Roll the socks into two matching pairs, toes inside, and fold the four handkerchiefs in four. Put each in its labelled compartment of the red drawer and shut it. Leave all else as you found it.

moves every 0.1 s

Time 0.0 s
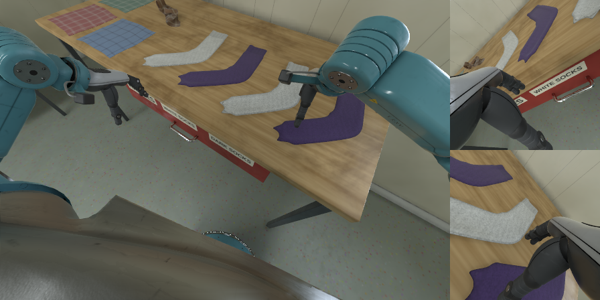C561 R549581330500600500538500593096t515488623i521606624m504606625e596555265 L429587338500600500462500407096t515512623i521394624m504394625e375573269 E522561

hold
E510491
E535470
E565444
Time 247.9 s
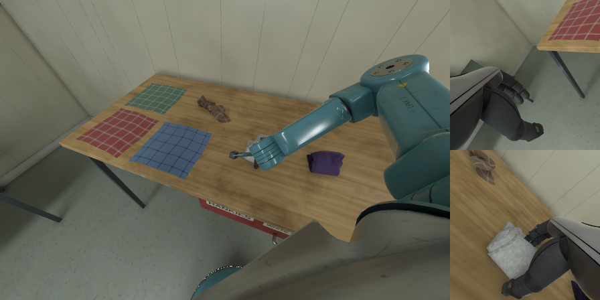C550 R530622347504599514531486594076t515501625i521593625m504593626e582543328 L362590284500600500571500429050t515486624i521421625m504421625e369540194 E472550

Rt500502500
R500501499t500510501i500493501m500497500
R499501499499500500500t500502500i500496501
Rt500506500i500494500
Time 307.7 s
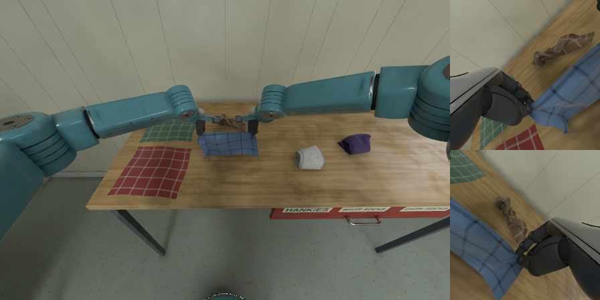C545 R524599373500600506500494600000t515547621i523557625m503554624e576525301 L474599373500600506500506400000t515451621i522442626m505447624e415547302 E500545

R500510487503500500500 L500510487503500500500
R500511486503500500500 L500511486503500500500
R500511485503500500500 L500510486503501500500
R500511485503500500500 L500511485503500500500
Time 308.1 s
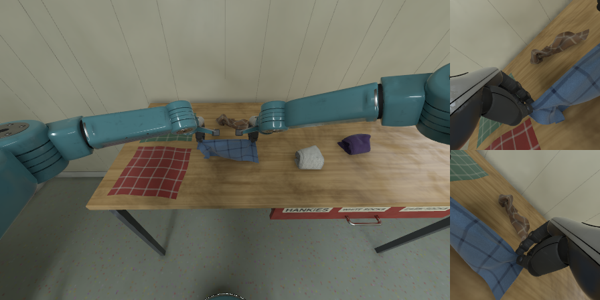C545 R524603367500599511500489599000t515547621i523557625m503554624e579526300 L474603367500599511499511401000t515451621i522442626m505447624e411550301 E500545

R500511485503500500500 L500511484503500500500
R500511484503500500500 L500511484503500500500
R500511484503500500500 L500511484503500500500
R500511484503500500500 L500511485503500500500
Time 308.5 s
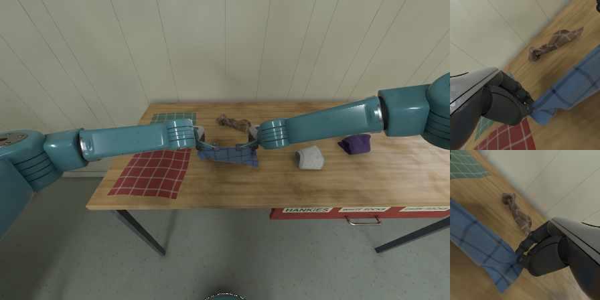C545 R524608360500599516500484599000t515547621i523557625m503554624e582529300 L474608360500599515500515401000t515451621i522442626m505448624e407553299 E500545

R500512485503500500500 L500512485503500500500e495505497
R500512485503500500500 L501512485503500500500
R501512485503500500500 L500512485503500501500
R500512485503500500500 L499512485503500501500
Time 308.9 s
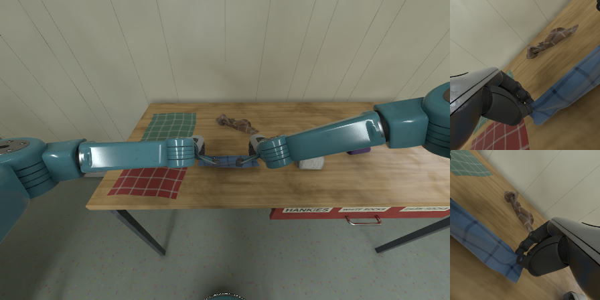C545 R524612354500598520500480598000t515547622i523557625m503554624e584532299 L474613354500598520500520402000t515451621i522442626m505448624e405556297 E500545

R500512486503500500500 L500512486503500500500
R500512486503500500500 L500512487503500500500
R500512487503500500500 L500512487503500500500
R500512487503500500500 L500511487503500500500
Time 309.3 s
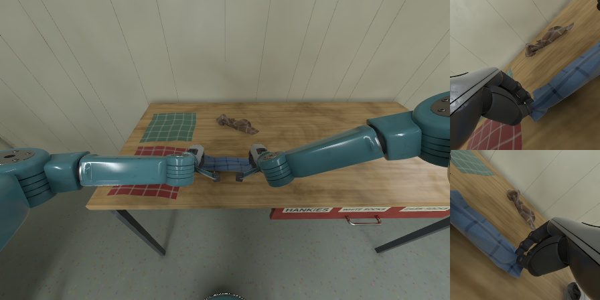C545 R524617348500597525500475597000t515547622i523557625m503554624e585537299 L474618348500597525500525403000t515451621i522442626m505448624e404561295 E500545

R500511488503500500500 L500510487503500500500
R500510488502500500500 L500510488503500500500
R500510489502500500500e497505501 L500510489502500500500
R500509489502500500500e491498503 L500510489502500500500
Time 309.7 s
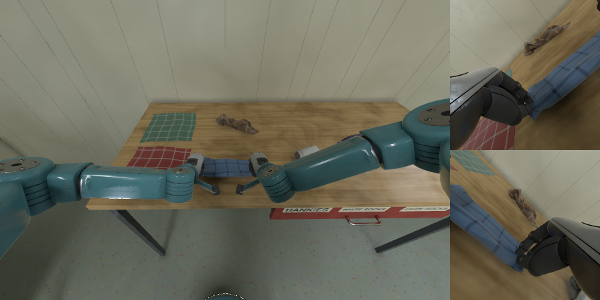C545 R524622344500596528501472596000t515547622i523557625m503554624e584541300 L474622344500596528500528404000t515451620i522442626m505448624e403565294 E500545

R499508490502500500500e485492505 L500508490502500500500
R499508490502500500500e479486507 L500508491502500500500
R500507492e475483507 L500507492
R501504496e483488504 L500504495501500500500
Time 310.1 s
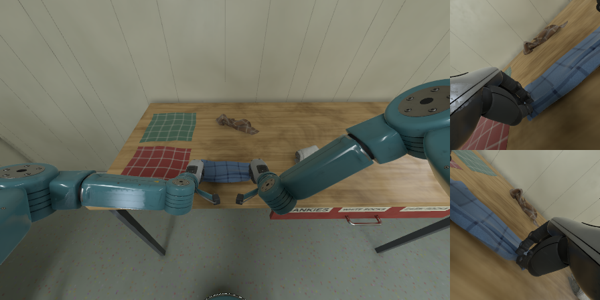C545 R524624340500595531500469595000t515547622i523557625m503554624e576536302 L474625340500595531500531405000t515450620i522442626m505448624e403568292 E500545

hold
R501501500500500500500
hold
hold
hold
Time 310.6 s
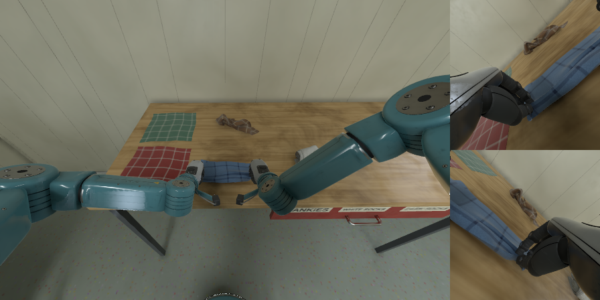C545 R524624340500595531500469595000t515547622i523557625m503554624e575534303 L474625340500595531500531405000t515451620i522442626m505448624e403568292 E500545

hold
R500501499
Rt503521489i497481492m502493497 L500500499t503482490i497521490m500506496
R500500499t501503498i497493497m501500500 Lt501500499i498509496m500499499
R500500499t499491502i497500500m501504501 L500499499t499511503i497501499m500495501
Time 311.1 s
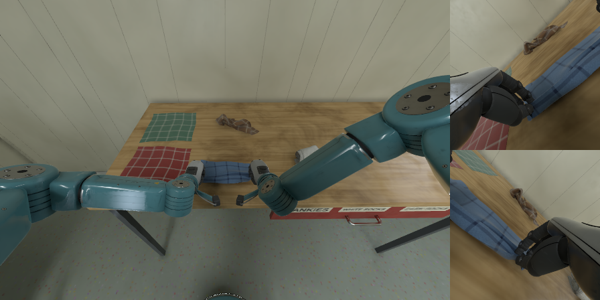C545 R524625339500595531500469595000t516546622i523558625m504554624e575534303 L474625339500595531500531405000t516452620i524442625m504447624e403568292 E500545

R500499499t499483503i497506500m500510501 L500499498t499519504i497494500m500489502
R500499499t499487503i498502500m500506501 Li498498500m500493502
R500499499t500488501i499507500m500509501 L500499499t500515502i499493500m500491501
R500499499t500497500i500502500m500502500 L500499499t500503500i500498500m500498500
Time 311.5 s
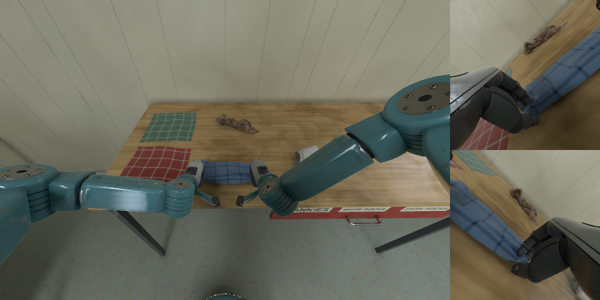C545 R524624339500595531500469595018t515530625i521563625m504564625e575534302 L474624339500595531500531405019t515471625i521437625m504436626e403568292 E500545

R500499499t500494500i500507500m500506500 L500499499t500505500i500493500m500494500
R500499498t500499500i500502500m500501500 L500499498t500501500i500498500m500499500
Rt500494500i500507500m500506500 Lt500506500i500493500m500494500
R500499499t500494500i500506500m500506500 L500500499t500506500i500494500m500495500
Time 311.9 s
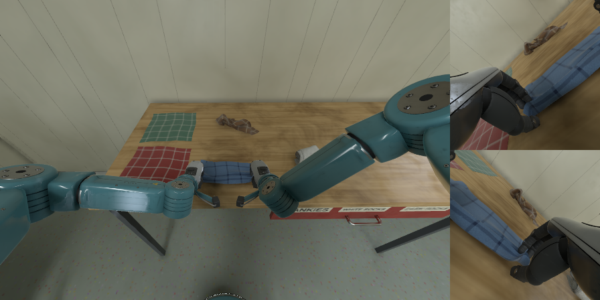C545 R524624338500595531500469595028t515526624i521568625m504568625e575534302 L474624338500595531500531405028t515475624i521432625m504432626e403568292 E500545

Rm500505500 L500500499t500505500
R500499500t500499500i500501500m500501500 L500499499t500501500i500499500m500499500
R500495500498500499500t500496500i500503500m500503500 L500494500498500500500t500503500i500497500m500496500e500492503
R500489500496500499500t500498500i500502500m500502500e509493497 L500489501496500500500t500502500i500498500m500498500
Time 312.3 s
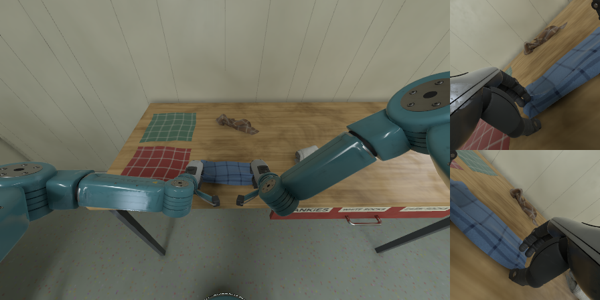C545 R524622338501596529500471596036t515521624i521573625m504573625e575533302 L474622338500596529500529404036t515479624i521427625m504427626e403567292 E500545

R500486501496500500500t500495500i500505500m500505500e512492496 L500486501495500500500t500505500i500495500m500495500
R501486501495500501500t500498500i500502500m500502500e513492495 L500486501495500500500t500502500i500498500m500498500
R503484503494500500500t500496500i500504500m500504500e518491493 L497484503494500500500t500504500i500496500m500496500
R507482504492500500500i500501500m500502500e521491491 L493482504493500500500t500502500i500499500m500498500
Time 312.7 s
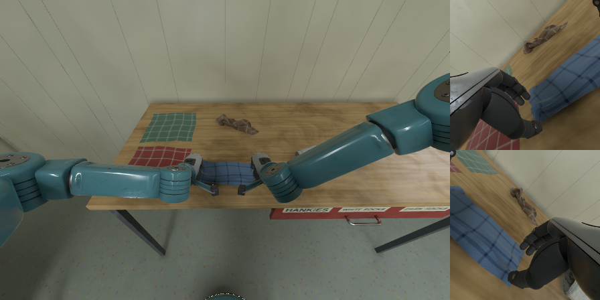C545 R525616339500598521500479598044t515518624i521577625m504577625e581530300 L473616339500598521500521402044t515482624i521423625m504423626e402562294 E500545

R509481505492500500500t500496500i500503500m500503500e523491490 L491480505492500500500t500504500i500497500m500497500
R509481505492500500500e521492490 L491481505491500500500t500502500
R508480505492500500500t501497500i500503500m500503500 L492481505491500500500t500503500i500497500m500497499
R508481505492500500500 L491481505492500500500
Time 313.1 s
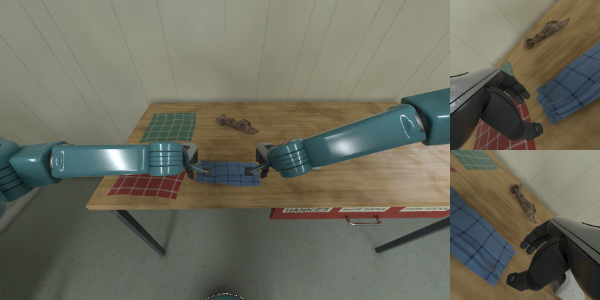C545 R529608340500600509500491600050t515514624i521579625m504580625e589525296 L469608340500600509500509400050t515485624i521421625m504420625e398555294 E500545

R509481505492500500500t500498500i500502500m500502500e512487491 L491480505492500500500t500503500i500498500m500498500
R508482505492500500500e512493492 L492482505492500500500
R505488503495500500500t500499500e508498495 L495489503
Li500499500
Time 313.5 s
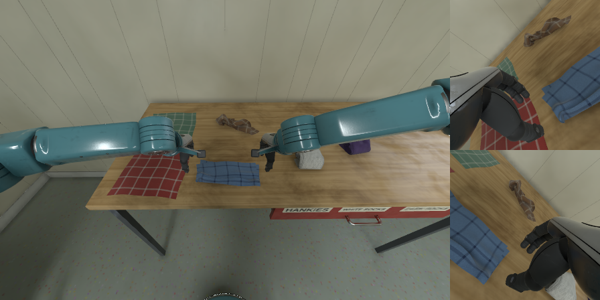C545 R531602341500600500500500600053t515513624i521581625m504581625e593522293 L466602341500600500500500400053t515487624i521419625m504419625e396549294 E500545

hold
hold
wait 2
R500499500 L500499500
Re502501500 Le499500501
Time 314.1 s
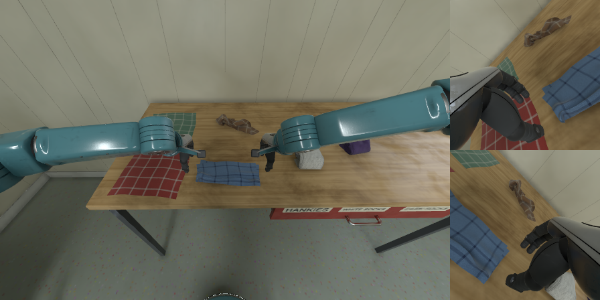C545 R532601341500600500500500600053t515513624i521581625m504581625e594522293 L467602341500600500500500400054t515488624i521419625m504419625e396549294 E500545

Re503503500 L500498500e499503502
Re503505500 Le498506503
R500499500e504506500 Le498508505
Re505507500 Le498509506
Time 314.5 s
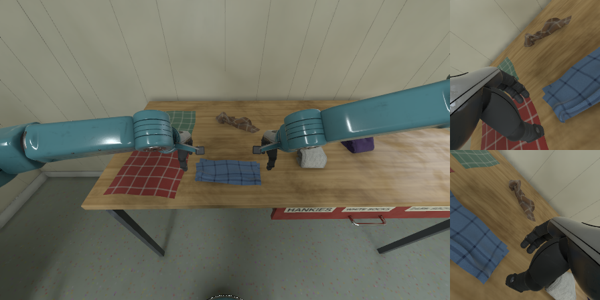C545 R532596339500600500500500600053t515513624i521581625m504581625e595518291 L466596339500600500500500400054t515488624i521419625m504419626e396546293 E500545

R500499500e505508500 Le498510506
Re505509500 Le498511506
Re504510500 Le499511507
Re504510500 Le499511508
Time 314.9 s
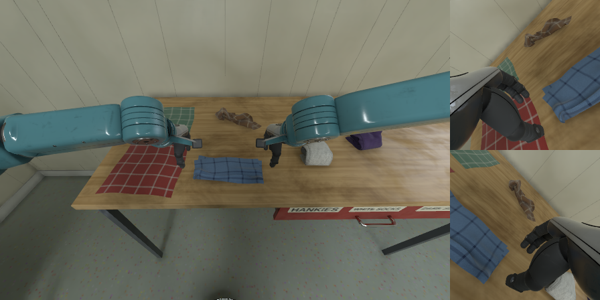C545 R532588335500600500500500600053t515513624i521581625m504581625e597514287 L466588335500600500500500400054t515488624i521419625m504419626e395542292 E500545

R500500500e504510500 L500500500e499512508
Re504510500 Le499511507
R500500500e503508500 L500500500e500508506
Re502506501 Le499506504
